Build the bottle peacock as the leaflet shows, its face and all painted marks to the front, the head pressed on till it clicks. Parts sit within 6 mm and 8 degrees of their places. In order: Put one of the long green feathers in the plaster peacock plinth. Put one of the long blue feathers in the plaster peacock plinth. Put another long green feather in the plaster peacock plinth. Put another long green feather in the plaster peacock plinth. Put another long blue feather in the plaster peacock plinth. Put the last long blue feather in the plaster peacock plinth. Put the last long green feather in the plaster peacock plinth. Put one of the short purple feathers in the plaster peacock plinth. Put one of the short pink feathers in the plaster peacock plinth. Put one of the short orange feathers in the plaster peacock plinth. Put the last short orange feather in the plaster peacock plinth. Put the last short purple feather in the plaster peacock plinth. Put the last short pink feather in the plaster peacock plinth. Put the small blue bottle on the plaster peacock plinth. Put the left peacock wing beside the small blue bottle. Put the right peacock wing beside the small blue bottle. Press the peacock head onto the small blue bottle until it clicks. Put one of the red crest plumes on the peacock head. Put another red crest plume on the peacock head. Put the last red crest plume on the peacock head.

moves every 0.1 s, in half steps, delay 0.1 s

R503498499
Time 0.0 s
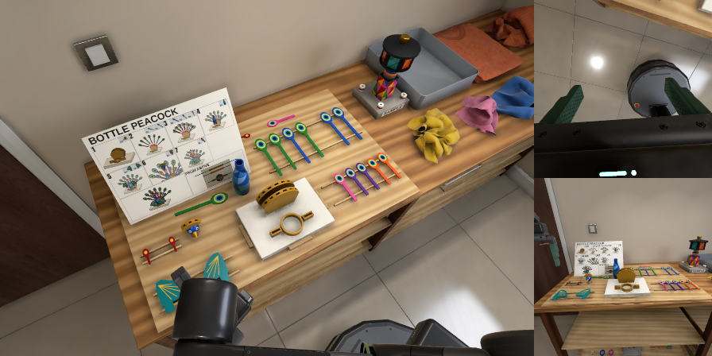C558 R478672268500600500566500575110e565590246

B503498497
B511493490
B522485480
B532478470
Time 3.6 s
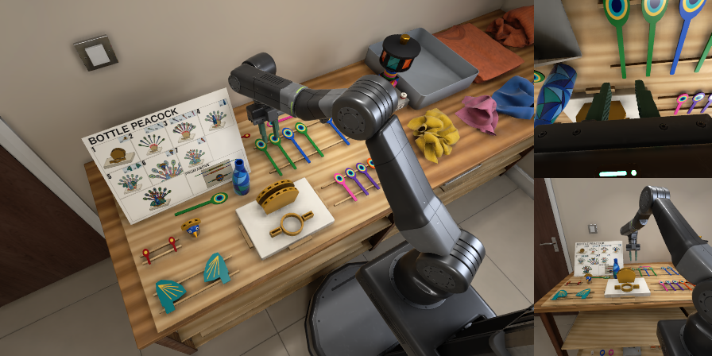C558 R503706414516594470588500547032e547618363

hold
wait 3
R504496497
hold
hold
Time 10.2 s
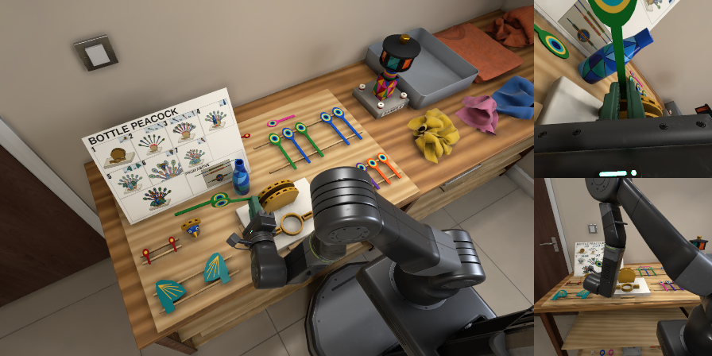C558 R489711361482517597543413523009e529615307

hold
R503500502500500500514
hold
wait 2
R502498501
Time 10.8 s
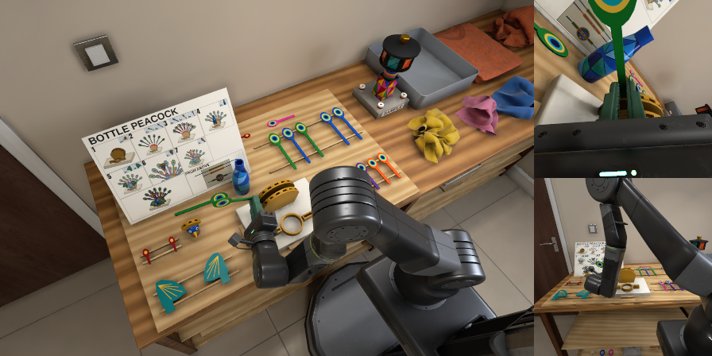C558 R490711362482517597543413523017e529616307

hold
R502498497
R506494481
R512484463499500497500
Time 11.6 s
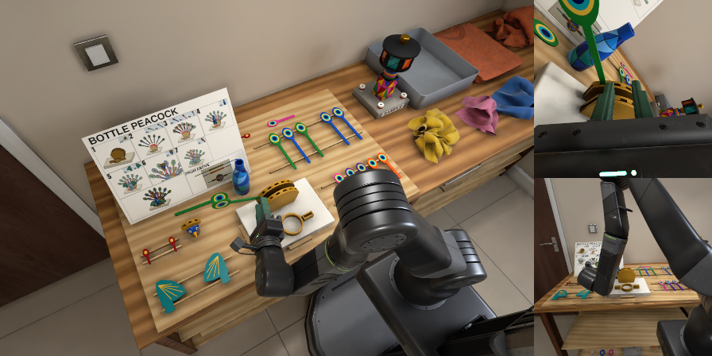C558 R495702354487519597538410523023e537608301

R544446589475558488500
R538468599470560492500
R534484604465558497500
R531494604462556499500
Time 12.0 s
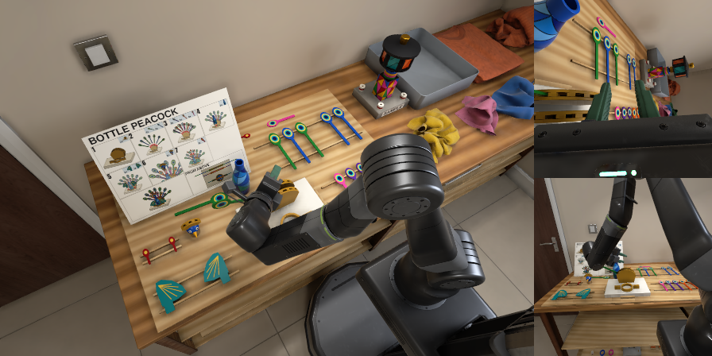C558 R505690374534540585540412525032e546600311

R528504605460554503500
R527512604457552508500
R528518602454546513500
R527522600452540517500
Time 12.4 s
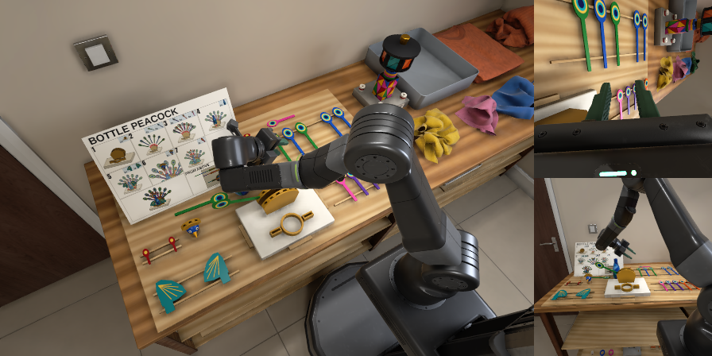C558 R511691397560564548555424533032e544604329

R529526596449536522500
R529530592447532525500
R531532584447524530500
R531536575446518534500
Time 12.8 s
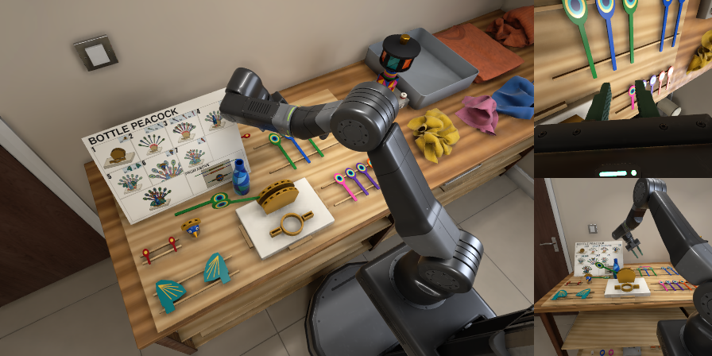C558 R517698419554584501576451542032e544613353

R535534561448512535500
R536532546451508534500
R530524524463504530500
R521516507475500520500
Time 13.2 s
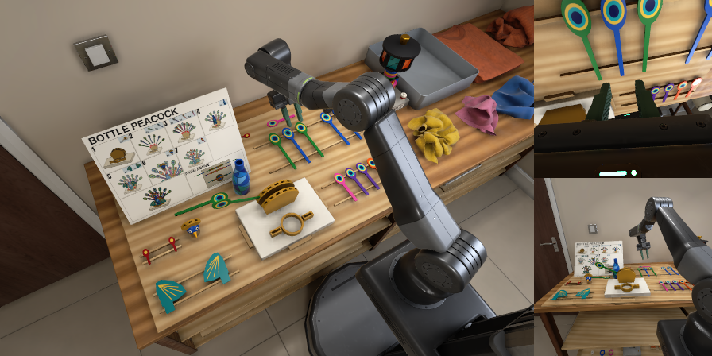C558 R524706431530588463588490547032e551625374

R510506499487500511500
R503502499496500503500
hold
hold
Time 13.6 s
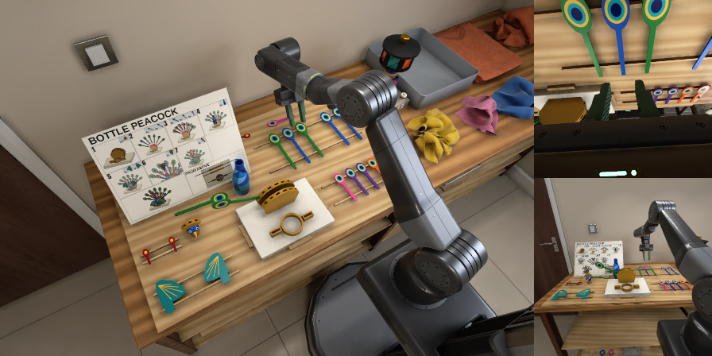C558 R526707432524587456588500547032e554628379

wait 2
R502500497
hold
R502498497
hold
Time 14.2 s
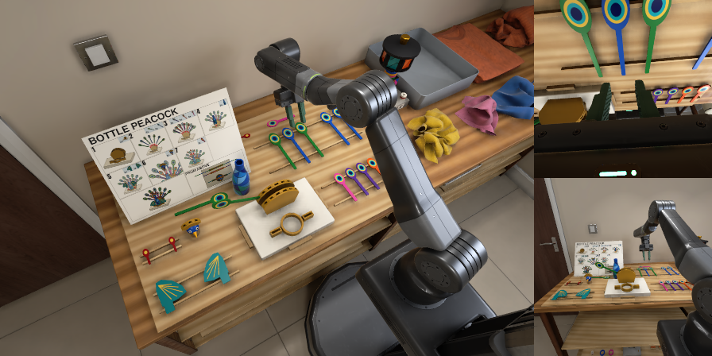C558 R526707431524587456588500547032e554628379

hold
hold
R506516490500500500489
R511536481
R515554469
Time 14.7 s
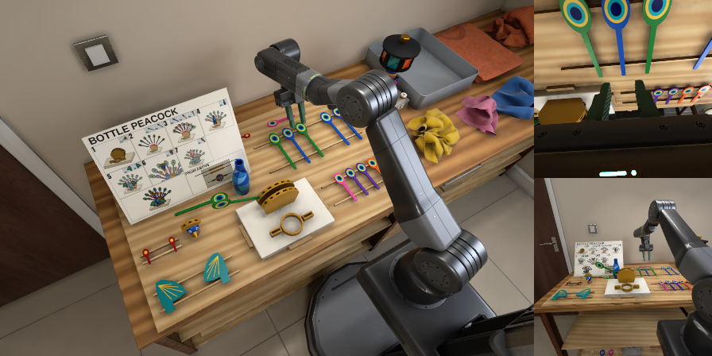C558 R526709430524587456588500547032e554627379

R519566462
R520570461
R518566464
R516552472
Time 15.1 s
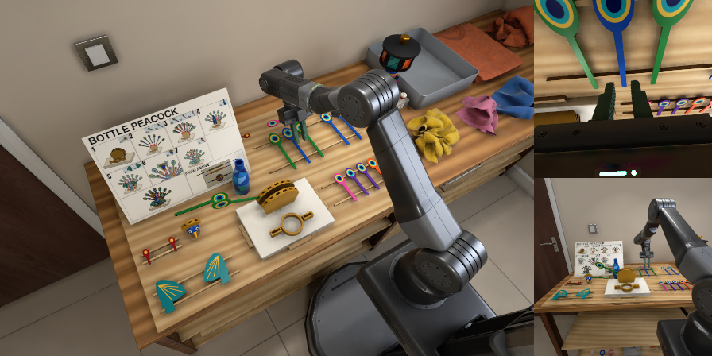C558 R530723423524587456588500547021e553626377

R511534481
R506516490
hold
hold
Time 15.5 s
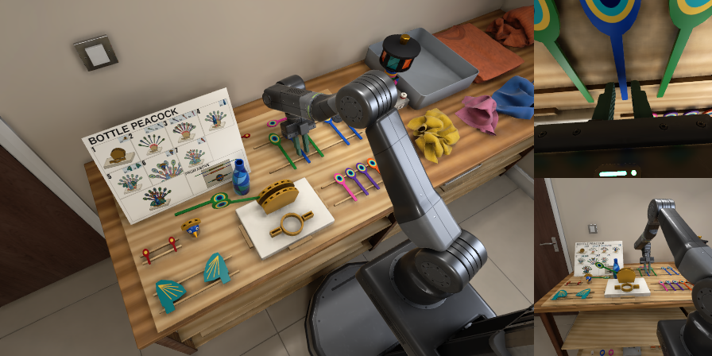C558 R532732419524587456588500547021e553626377

hold
R501498498500500500479
hold
hold
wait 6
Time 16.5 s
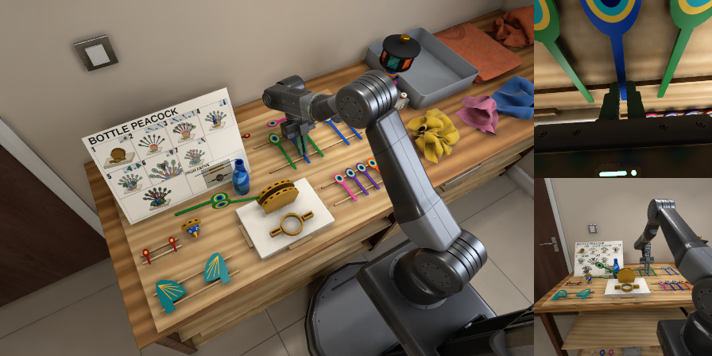C558 R532732419524587456588500547009e553626377

hold
R502488501
R502468501502500501500
R495442493512502500500
R485420482528506495500
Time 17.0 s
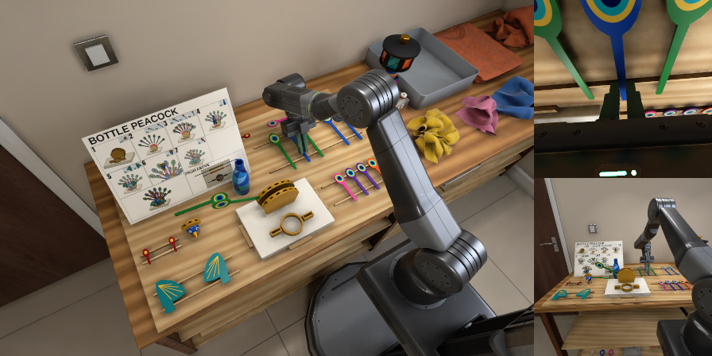C558 R532729419524587456588500547009e554625376

R472412468544506490500
R457416453557506488500
R445424442566504489500
R442430436568498490500
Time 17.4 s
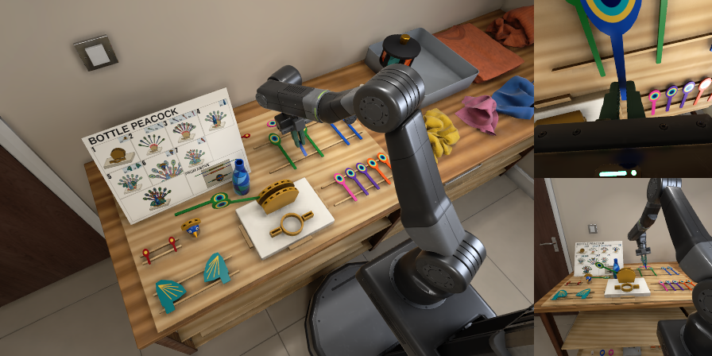C558 R528713414527594479589484542009e556607357

R441436433566490493500
R442442428565484495500
R442452424564478497500
R441464421562470500500
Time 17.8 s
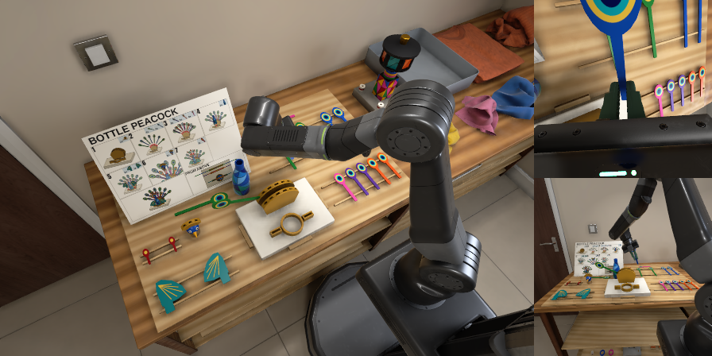C558 R513696397532588534585457530009e557596332

R443478418559464501500
R445492414555460501500
R448508413549456502500
R451524415543454501500
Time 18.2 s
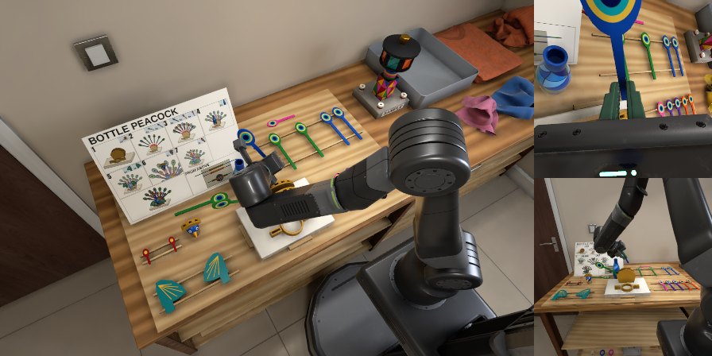C558 R499691379517562576578444529009e555595316

R462532428534458501500
R476532448522468501500
R491524472511482501500
R498512492504492500500
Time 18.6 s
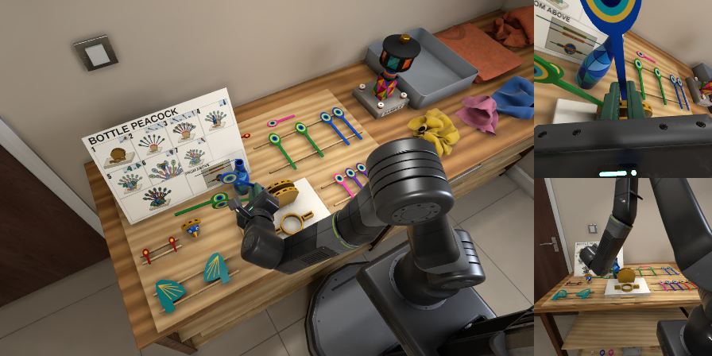C558 R491697362490540591568436535009e547599307

R500502500500498500500
hold
hold
hold
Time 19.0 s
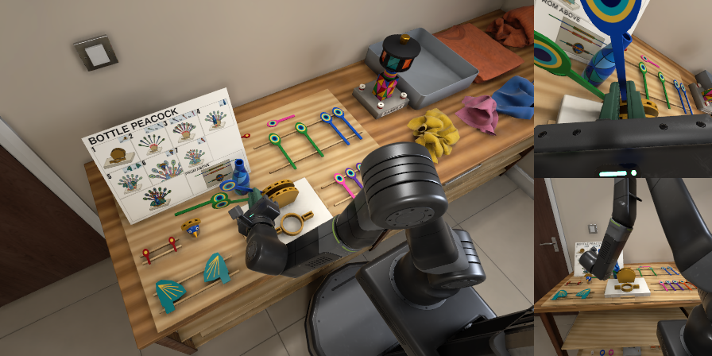C558 R490699361487539591567436537009e546600307

R503498504
R502498505
hold
hold
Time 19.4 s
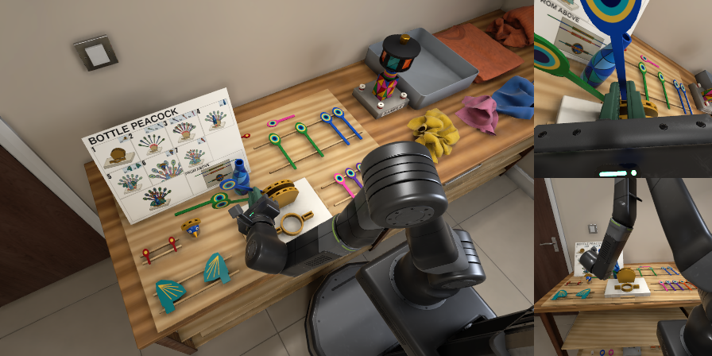C558 R490699361487539591567436537009e546600307

hold
R505504503502502501500
R507508504
R510514506501500498500
R515518506
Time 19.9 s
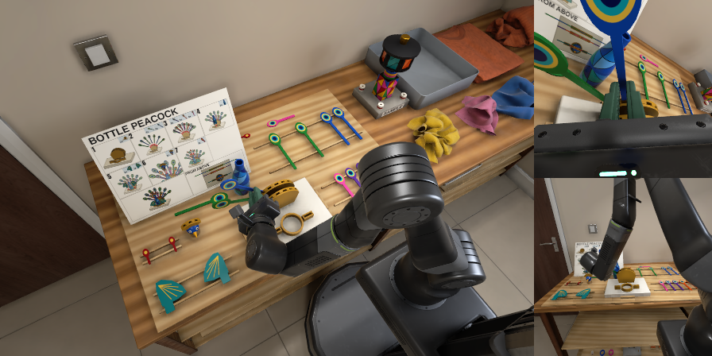C558 R490700362487538592568436536009e545601307

R517518507
R517516507
R514514508
R510510506
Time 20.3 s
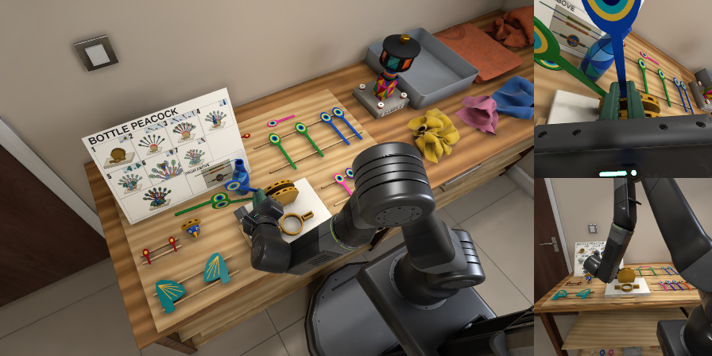C558 R493704363487538592567435536009e544602309

R505504503
hold
hold
R502498501500500500500
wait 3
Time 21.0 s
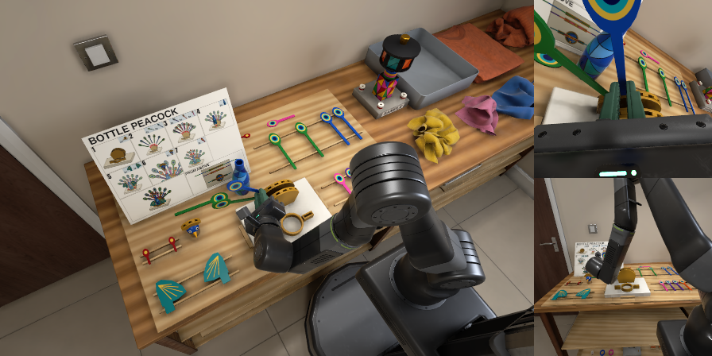C558 R494705364487538592567435536009e543603309

R502500501500500500514
hold
hold
hold
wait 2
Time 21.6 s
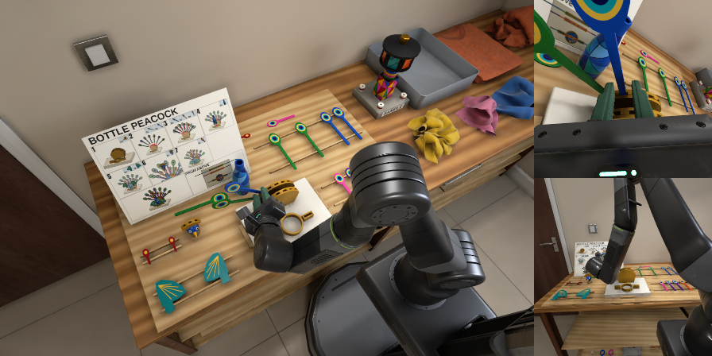C558 R494705364487538592567435536023e543603309

R505494496500502500500
R511488484499504497500
R521476479494508490500
R536460493487520482500
R546446512477530476509
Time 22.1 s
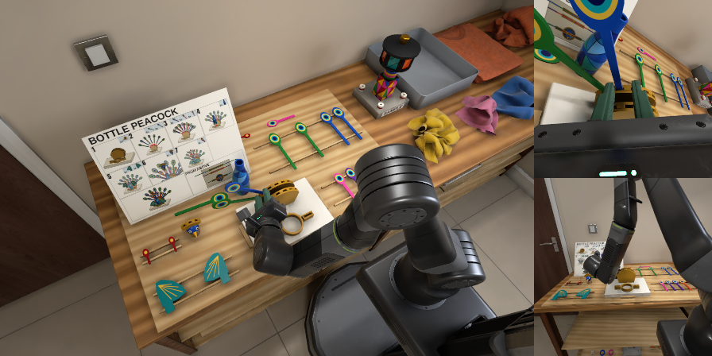C558 R496703361492540591566433535023e546601307

R544444527464536478500
R539446540454538484500
R528454552448538491500
R519460564444534498500
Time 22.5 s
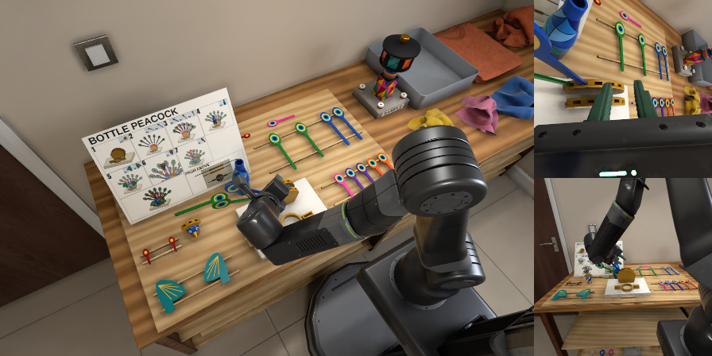C558 R505691366521560577564432536032e558593310

R514468574442530505500
R510476585444528510500
R506488595447524514500
R506498600450518516500
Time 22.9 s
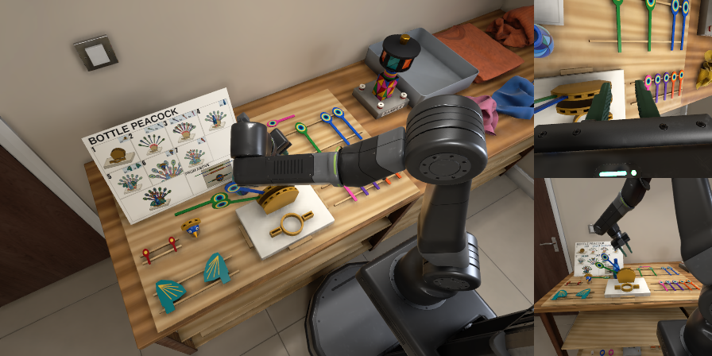C558 R508684383533587537575452545032e562592323

R507510602454514518500
R510522602460512519500
R516538598465510517500
R523552586467508514500
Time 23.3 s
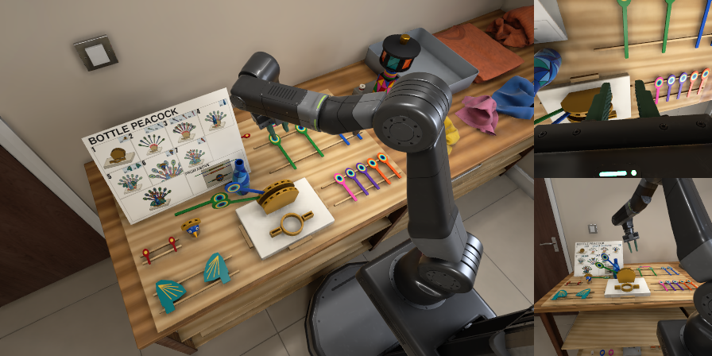C558 R509686405524597499585480548032e558600344

R526566567469506510500
R524570543474502506500
R519560515481500501500
R513540498489500499500
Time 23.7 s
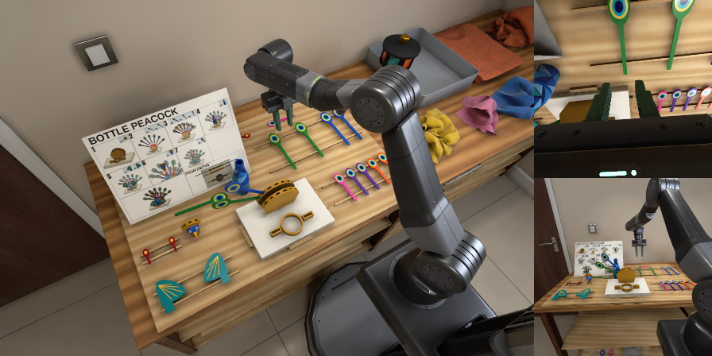C558 R514700421516596475588498547032e554612363

R507518495496500500500
hold
hold
R501498498
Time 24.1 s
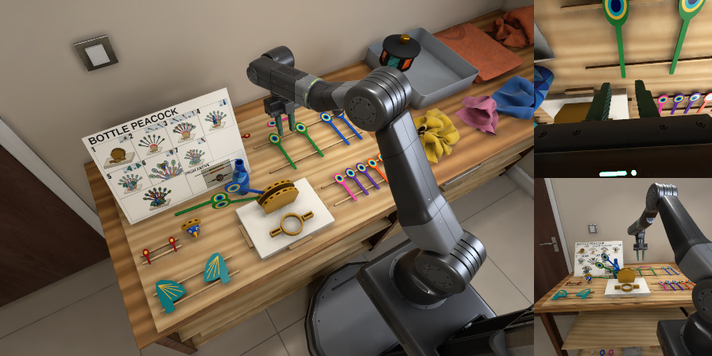C558 R516706421516594470588500547032e554616366

hold
hold
R500498496
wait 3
R505516491500500500489
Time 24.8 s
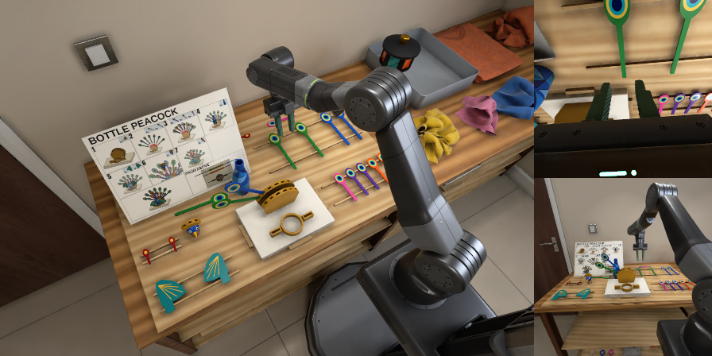C558 R515706420516594470588500547032e554615366

R508538486
R512560479
R515574474
R515578474
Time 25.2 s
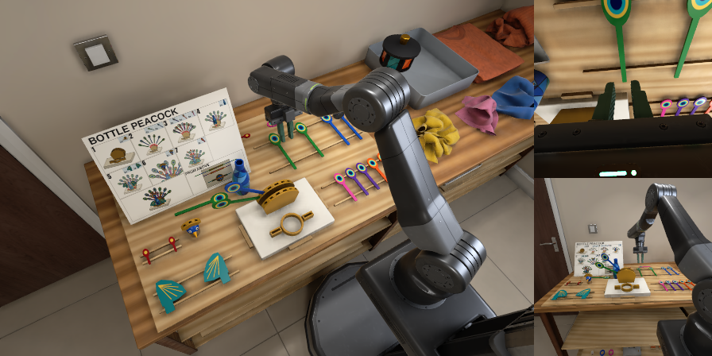C558 R517714418516594470588500547021e553616366

R515572477
R512554482
R508536486
R505518491
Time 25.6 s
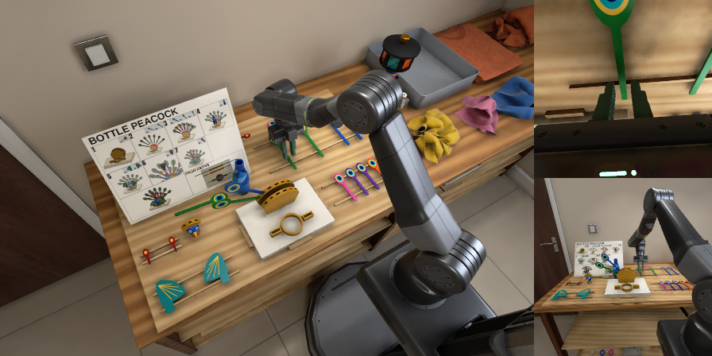C558 R520729413516594470588500547021e550619368

hold
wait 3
R503498499500500500479
hold
hold
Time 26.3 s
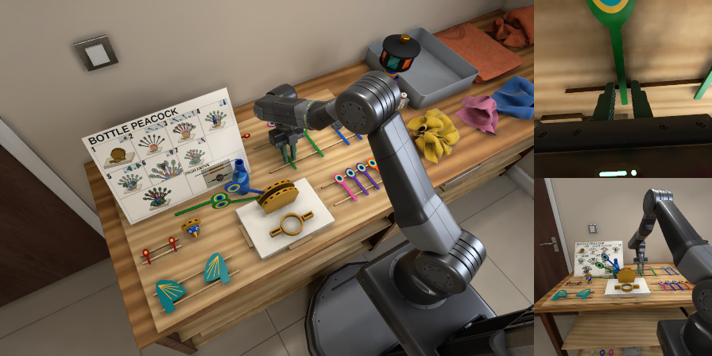C558 R520732412516594470588500547021e550619368

hold
hold
hold
R500488500504500497500
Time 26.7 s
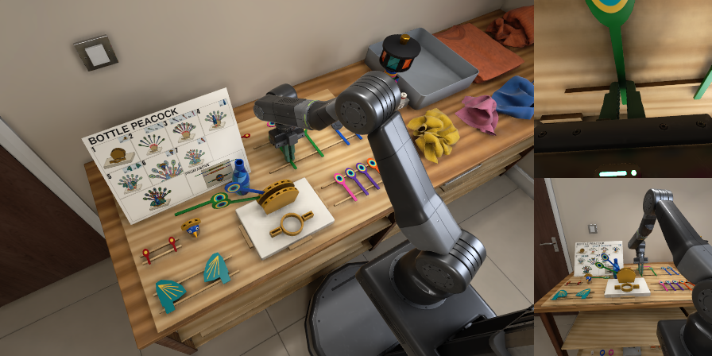C558 R520732412516594470588500547009e550619368

R500468500507500495500
R498446492520500488500
R492426482541498480500
R485414466558496475500
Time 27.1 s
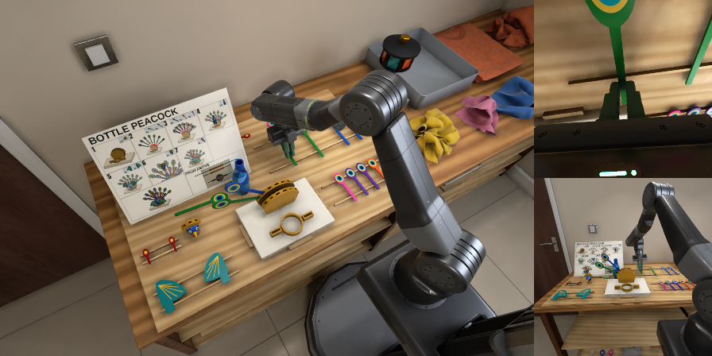C558 R520723411523596481588488547009e551615363

R480410454566494477500
R478416444566490484500
R477424439566486489500
R474432435566482496500
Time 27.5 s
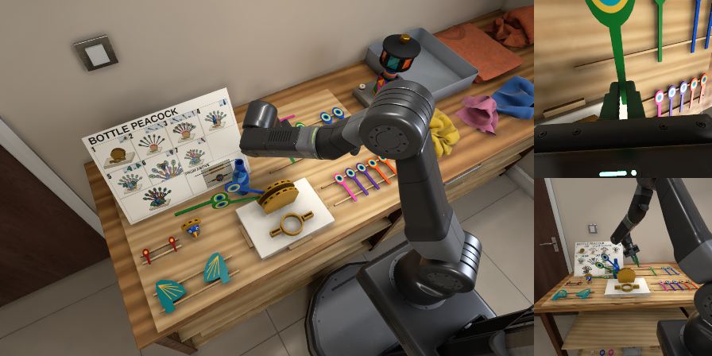C558 R515704400536588530581455537009e553601340

R474440433564476504500
R472448432562472512500
R470458431558468519500
R467470431553464525500
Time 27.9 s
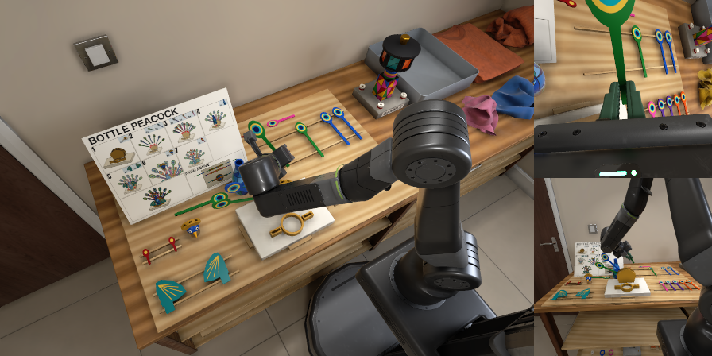C558 R509693387526567569577443527009e558594321

R466482433544460532500
R466496438534460537500
R470510447522462538500
R478522462512468532500
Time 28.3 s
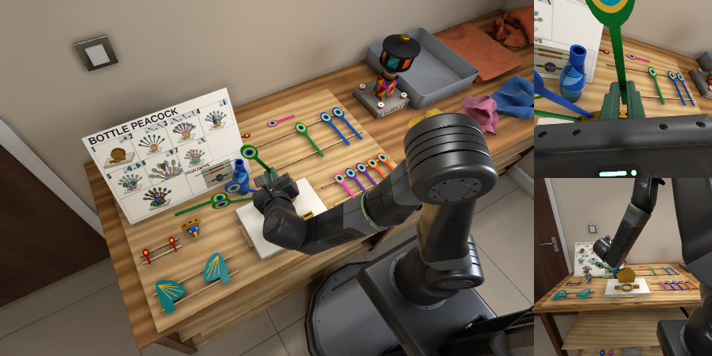C558 R500689370484538591582454534009e560592313

R487524482502478524500
R496518495498488515500
hold
R502502501
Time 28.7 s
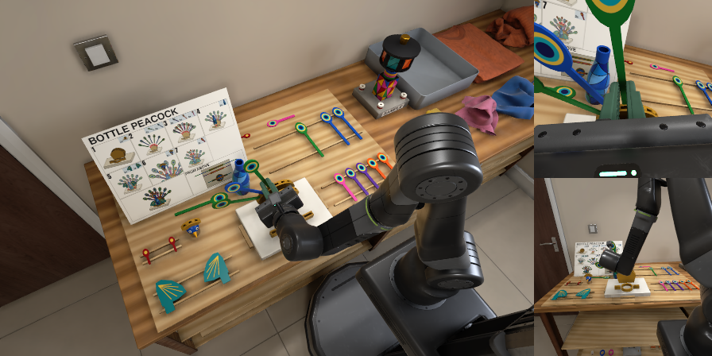C558 R498694365466532588582466545009e557593314

hold
hold
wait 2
R503498504
hold
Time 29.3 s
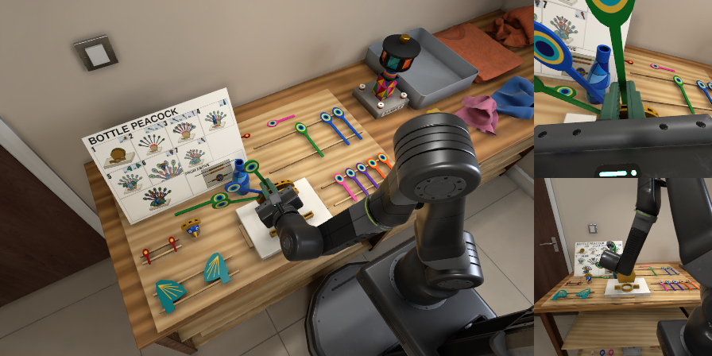C558 R498694365466533588582465545009e557593314

hold
hold
R503504502501500503500
R503512502
R505518503
